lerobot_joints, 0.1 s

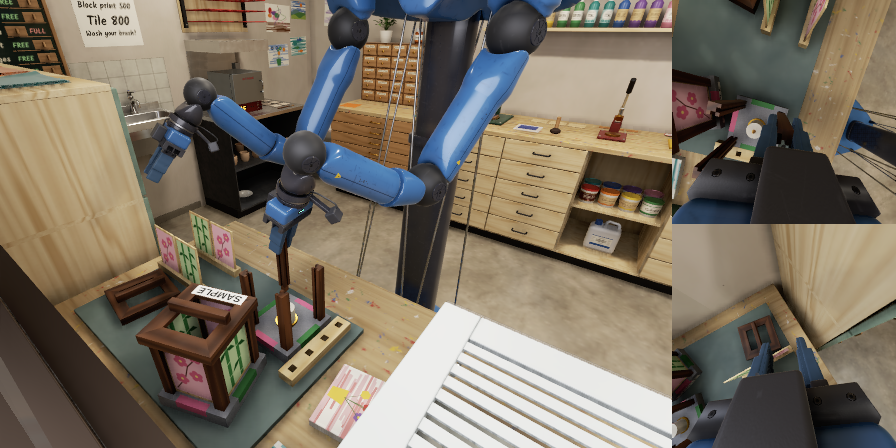R joints 21 21 113 0 -94 0, 608 -416 277, 60 -23 -77, -35 -93 0, 35. L joints -22 28 91 19 -109 -54, 549 -46 189, 3 -34 -94, -99 -11 1, 21. Torso joints 716. Base. Camera 979 434 590, -69 -53 -49, -61 79 0
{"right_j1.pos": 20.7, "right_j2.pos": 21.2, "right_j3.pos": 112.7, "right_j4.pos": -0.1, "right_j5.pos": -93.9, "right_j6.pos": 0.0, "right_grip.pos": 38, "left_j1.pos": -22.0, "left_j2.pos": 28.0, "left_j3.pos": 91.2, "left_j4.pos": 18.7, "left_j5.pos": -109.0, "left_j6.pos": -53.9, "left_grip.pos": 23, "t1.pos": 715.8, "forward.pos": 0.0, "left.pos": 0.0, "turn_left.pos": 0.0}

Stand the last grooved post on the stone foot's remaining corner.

{"right_j1.pos": 20.7, "right_j2.pos": 21.2, "right_j3.pos": 112.7, "right_j4.pos": 0.0, "right_j5.pos": -93.9, "right_j6.pos": 0.0, "right_grip.pos": 38, "left_j1.pos": -21.7, "left_j2.pos": 28.6, "left_j3.pos": 88.9, "left_j4.pos": 19.5, "left_j5.pos": -108.8, "left_j6.pos": -59.1, "left_grip.pos": 0, "t1.pos": 715.8, "forward.pos": 0.0, "left.pos": 0.0, "turn_left.pos": 0.0}
